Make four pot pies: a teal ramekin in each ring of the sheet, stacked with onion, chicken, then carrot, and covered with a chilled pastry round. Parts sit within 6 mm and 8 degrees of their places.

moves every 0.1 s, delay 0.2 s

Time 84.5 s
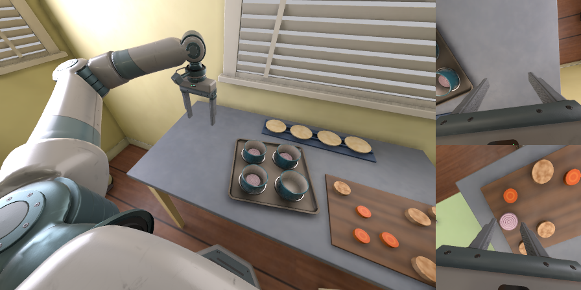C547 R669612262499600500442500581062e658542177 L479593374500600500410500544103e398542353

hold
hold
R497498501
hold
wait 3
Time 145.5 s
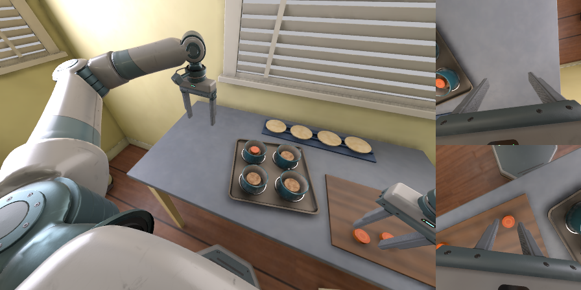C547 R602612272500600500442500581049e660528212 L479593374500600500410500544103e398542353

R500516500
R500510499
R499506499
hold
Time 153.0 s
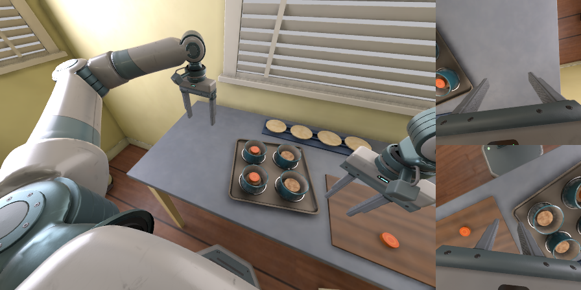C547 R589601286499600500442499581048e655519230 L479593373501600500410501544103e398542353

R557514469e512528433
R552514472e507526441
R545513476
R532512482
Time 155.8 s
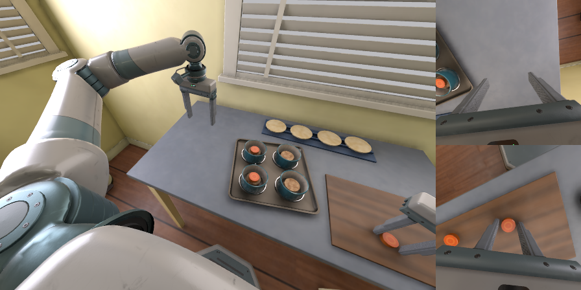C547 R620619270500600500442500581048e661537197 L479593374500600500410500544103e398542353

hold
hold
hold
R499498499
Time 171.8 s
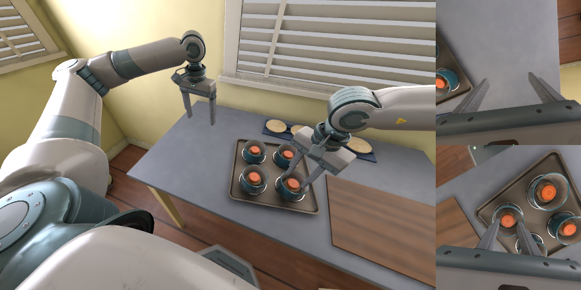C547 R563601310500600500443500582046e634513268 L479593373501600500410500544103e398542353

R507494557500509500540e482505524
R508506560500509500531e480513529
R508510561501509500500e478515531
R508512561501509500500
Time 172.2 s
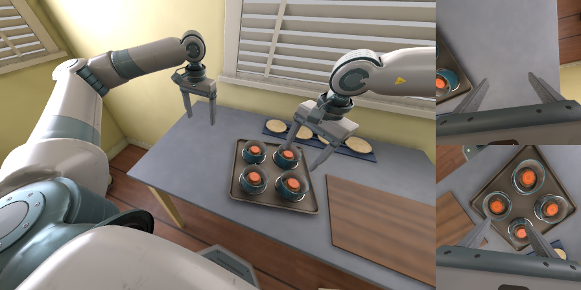C547 R564592325500600499452500587091e629509272 L479593373501600500410500544103e398542353

R508512561501508499500
R508513561501508499500
R508513562502509499500
R508513562502509500500
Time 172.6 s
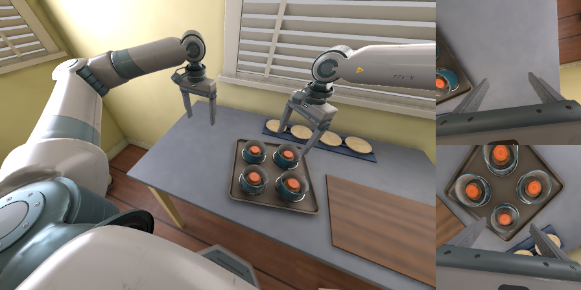C547 R567595346499600499461501592113e621514282 L479593373500600500410500544103e398542352

R508513561502509500500
R507513559501509499500
R507514557501508499500
R506515552501508499500
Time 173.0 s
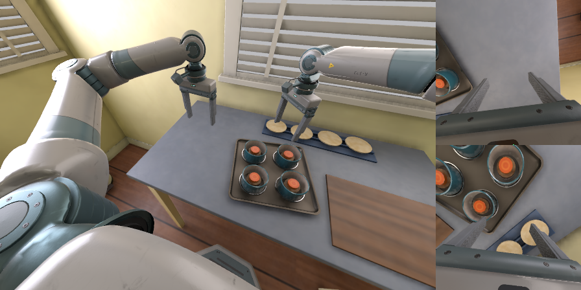C547 R569600368499600499471501596113e609522293 L479593373500600500410500544103e398542352

R506516545502508499500
R505516532502508499500
R504515520502506499500
R502510509501504499500
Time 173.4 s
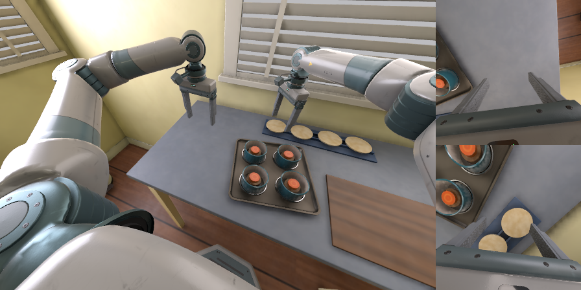C547 R571605388499600499482501598113e588534306 L479593373500600500410500544103e398542352

hold
hold
R501500498
hold
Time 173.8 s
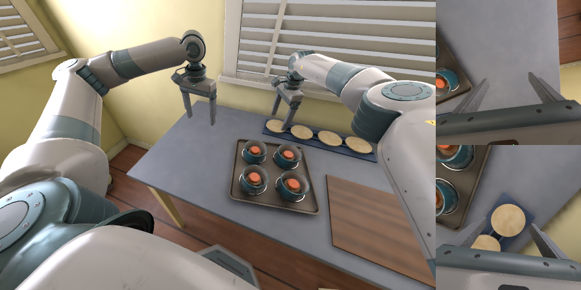C547 R571609392500600499486500599113e583537308 L479593373501600500410500544103e398542352

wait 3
R500499496
hold
R500498496
hold
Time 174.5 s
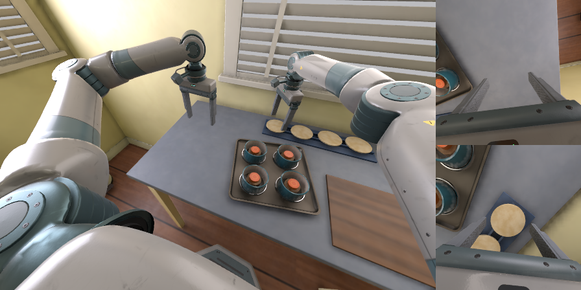C547 R571609392500600500486500599113e584537307 L479593373501600500410501544103e398542352

hold
hold
R500509498
R500518498
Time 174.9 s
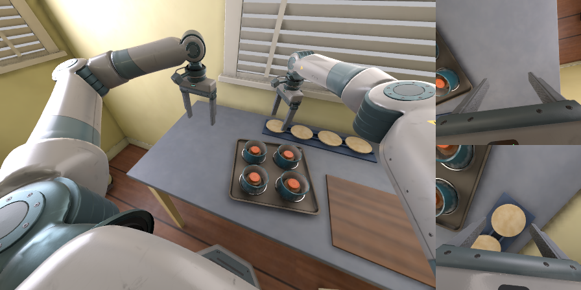C547 R571609392500600500486500599113e584537307 L479593373501600500410501544103e398542352

R500522498
R500516498
R500510498
R500505497
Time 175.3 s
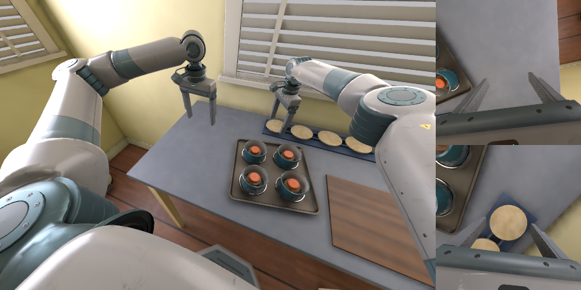C547 R571615392500600500486500599113e584541308 L479593373501600500410501544103e398542352

hold
hold
hold
R500499498500500500475
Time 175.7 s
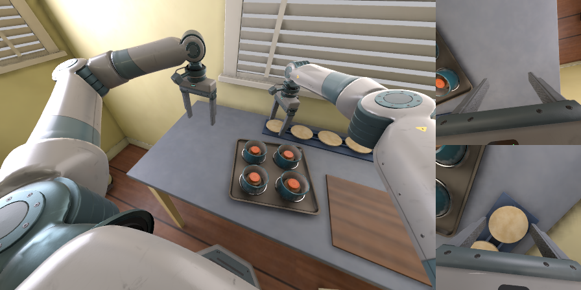C547 R571617392500600500486500599113e584542308 L479593373501600500410501544103e398542352

hold
hold
hold
hold
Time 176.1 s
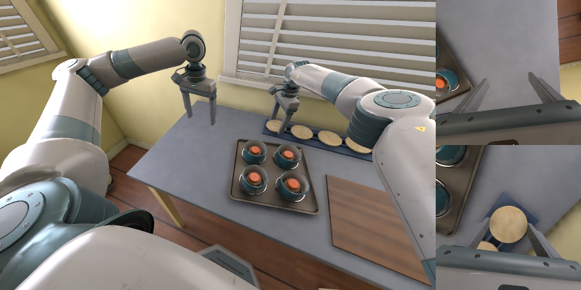C547 R571617392500600500486500599092e583542308 L479593373501600500410501544103e398542352

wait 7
R501497497
R501488497
R499477495
R494465486
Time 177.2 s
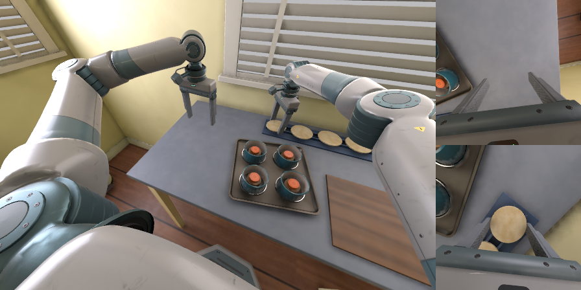C547 R571617392500600499486500599089e584541308 L479593373501600500410501544103e398542352

R487461474e526465486
R481468461501499500500e537462481
R476480451e539468478
R471490444500498501500e535474479
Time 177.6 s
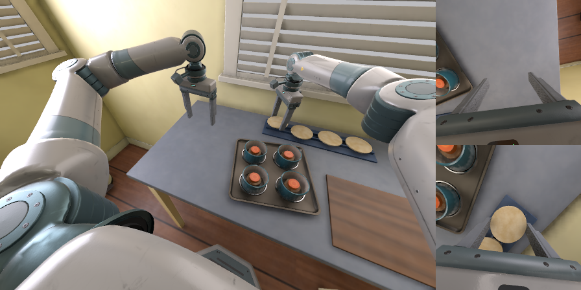C547 R569606387500600500486500599089e592530303 L479593373501600500410501544103e398542352

R469495440
R468497438499498501500
R467499438
R467499438
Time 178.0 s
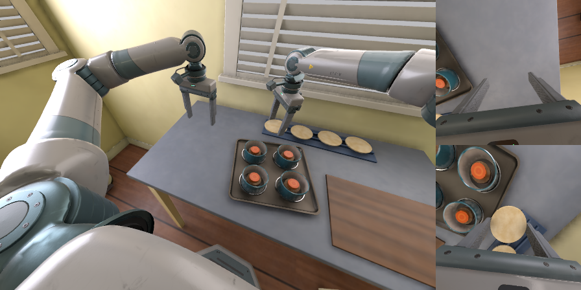C547 R560602372500600501484499599089e602522297 L479593373501600500410501544103e398542352

R467499438499499501500
R467498438e506484490
R468499438499498500500e502484492
R468499438499498500500e498484494
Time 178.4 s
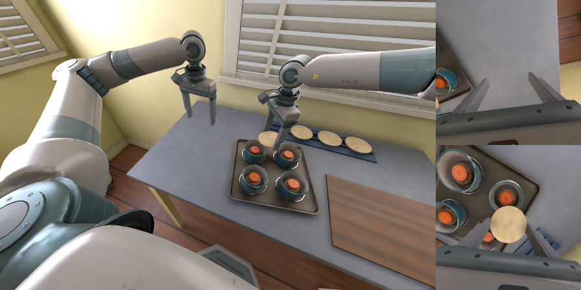C547 R548602349500600501483499599089e610515291 L479593373501600500410501544103e398542352

R468499438e496485496
R470500444499499501500
R474501450499499501500
R480504462499498501500
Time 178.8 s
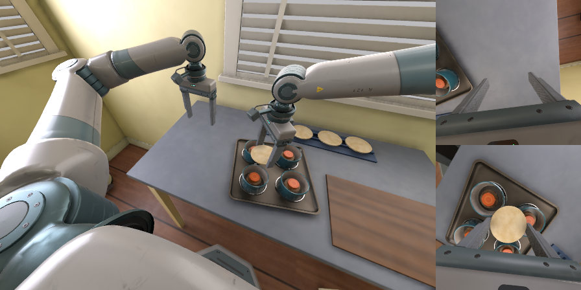C547 R538602328501600501481499598089e609508289 L479593373501600500410501544103e398542352

R486505473
R492504485
hold
hold
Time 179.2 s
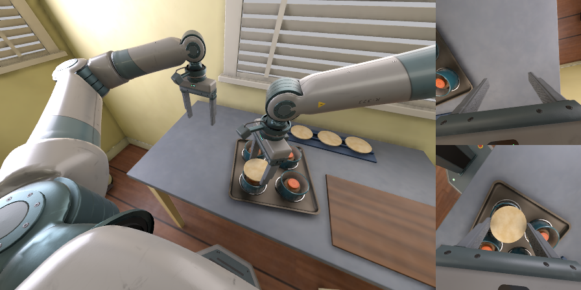C547 R532603316500600501480499598089e607507289 L479593373501600500410501544103e398542353

hold
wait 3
R500500500
hold
hold
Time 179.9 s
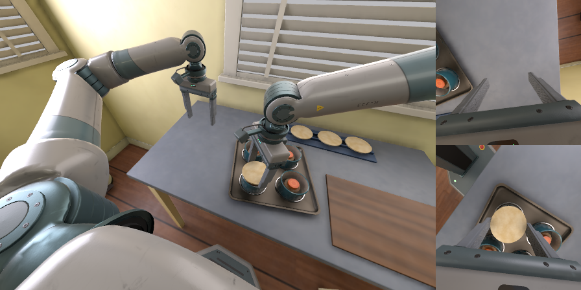C547 R531604315500600500479500598089e607507290 L479593373501600500410501544103e398542353

hold
R500504499
R500508499
R500509499
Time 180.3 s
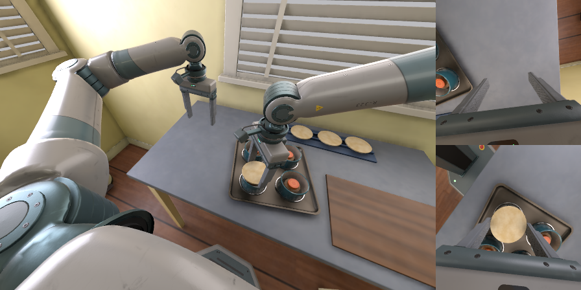C547 R531604315500600500479500598089e606508290 L479593373501600500410501544103e398542353

hold
R501502498
R501500498500500500522
hold
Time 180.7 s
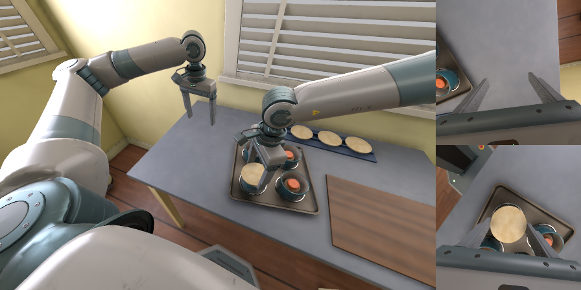C547 R530607315500600500479500598089e606509291 L479593373501600500410501544103e398542352

hold
hold
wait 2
R501489499
R503479502e502488493
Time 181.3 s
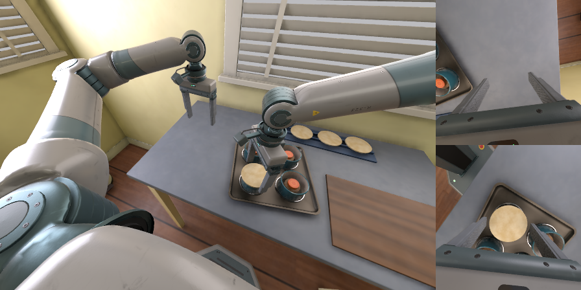C547 R531607315500600500479500598111e606509291 L479593373501600500410501544103e398542353

R513472511
R524472521500501500500
R536481531
R543492538500501500500
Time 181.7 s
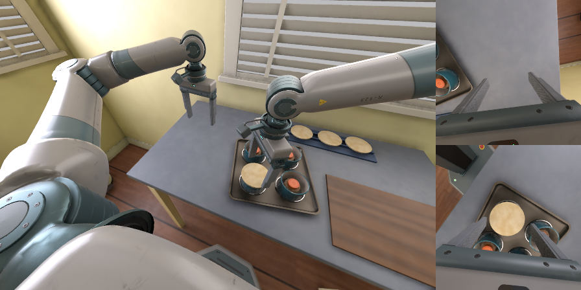C547 R534599319500600500480500598111e609506287 L479593373501600500410501544103e399542353

R547501542500501500500e519515494
R547505543
R547506543501502499500
R547506542
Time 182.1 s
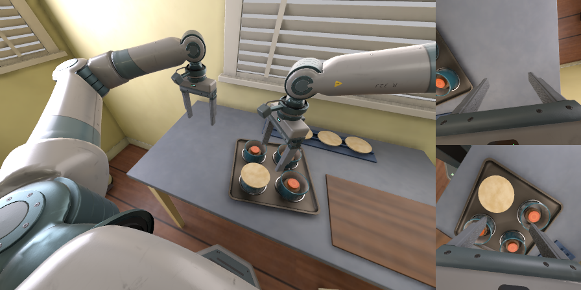C547 R549598333499600499481501598111e616510284 L479593373501600500410500544103e398542352

R548506542
R548506542501501500500
R548506543501501500500e501518506
R547506543501502500500e496516509
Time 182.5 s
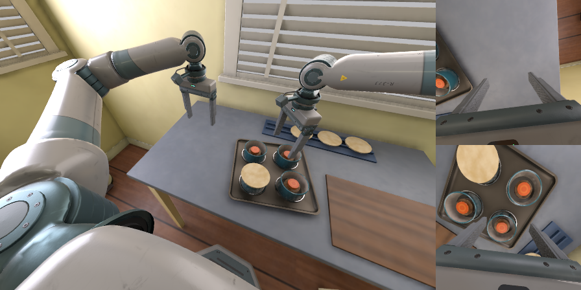C547 R563600346500600499482500598111e619515284 L479593373501600500410501544103e398542352

R547506543
R547506543501501499500
R547506543501501499500
R546507542
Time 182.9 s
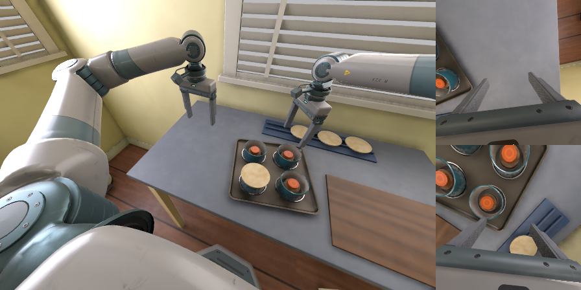C547 R581603364499600499484501599111e618522288 L479593373501600500410500544103e398542352

R541509537501502499500
R535511531
R524512521
R515511513
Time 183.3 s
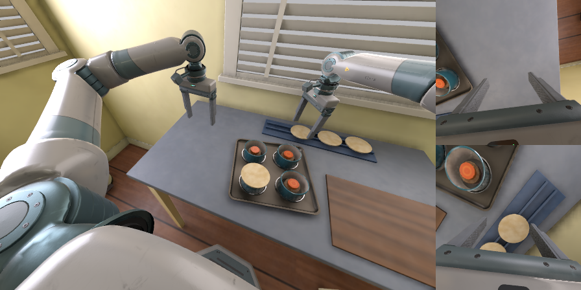C547 R595606377499600499486501599111e612530294 L479593373500600500410500544103e398542352

R507508506
hold
hold
hold
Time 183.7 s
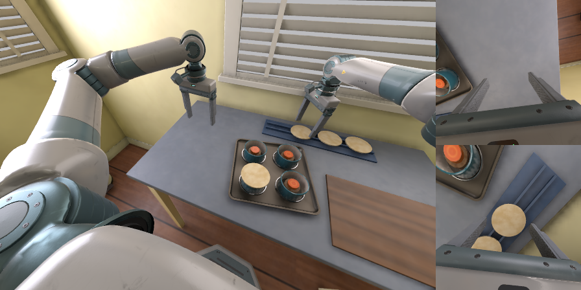C547 R599609381500600500486500599111e609534296 L479593373501600500410500544103e398542352

R499508498
R499517498
R499521498
R500516499
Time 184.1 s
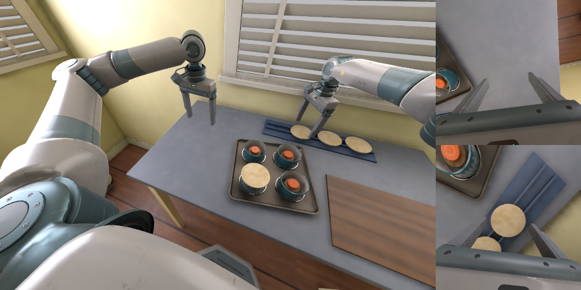C547 R599612381500600500486500599111e609535296 L479593373501600500410501544103e398542352

R500510499
R500505498
R500502498
hold
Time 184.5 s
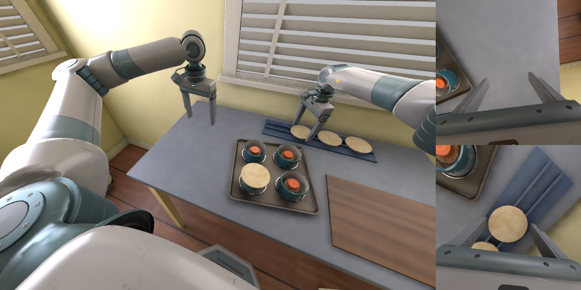C547 R599617381500600500486500599111e609538297 L479593373501600500410501544103e398542352

hold
R500499498500500500479
hold
hold
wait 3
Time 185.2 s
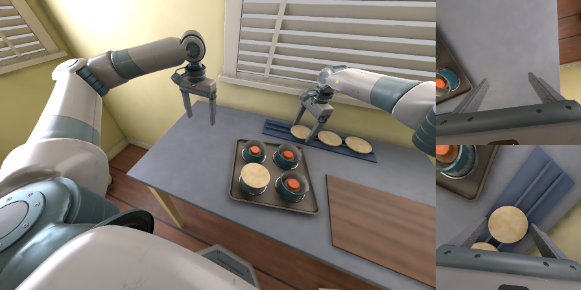C547 R599617381500600500486500599111e609538297 L479593373501600500410501544103e398542352

hold
hold
hold
hold
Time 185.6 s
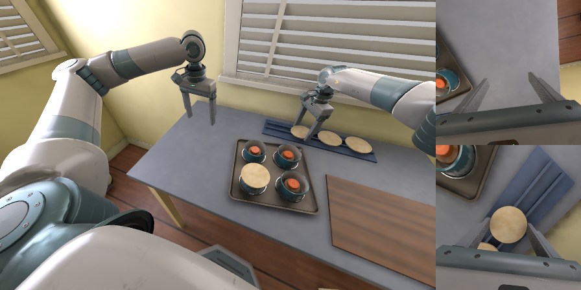C547 R599617381500600500486500599092e609538297 L479593373501600500410501544103e398542352

R500493498
R500482497
R497469491
R490461479
R482463463e525466476
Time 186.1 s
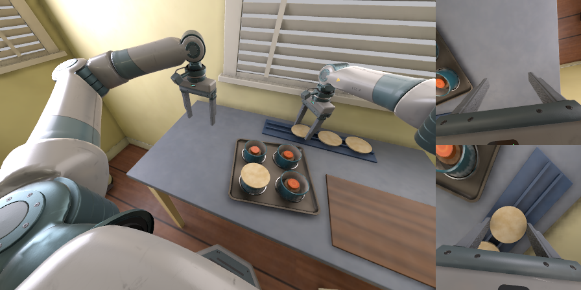C547 R598612380500600500486500599091e610535296 L479593373501600500410501544103e398542352

R475474449e532467468
R471486439
R468494435
R467497434
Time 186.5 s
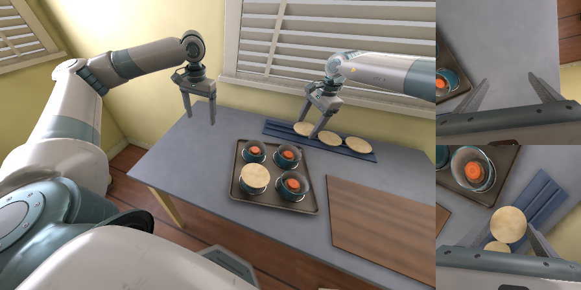C547 R591603366501600501486499599091e620523286 L479593373501600500410501544103e398542352

R467498434
R467499434e517485476
R466499434e513484479
R466499434
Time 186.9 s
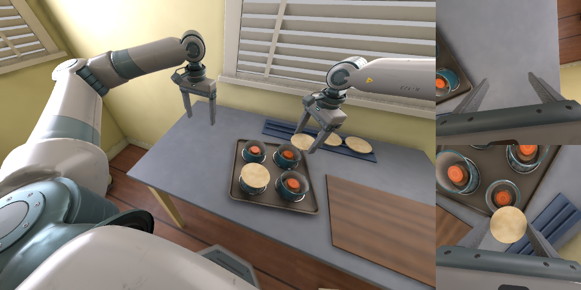C547 R580602344501600501486499599091e629517276 L479593373501600500410501544103e398542352

R467499433
R469500437
R472501444
R478503455e500494496
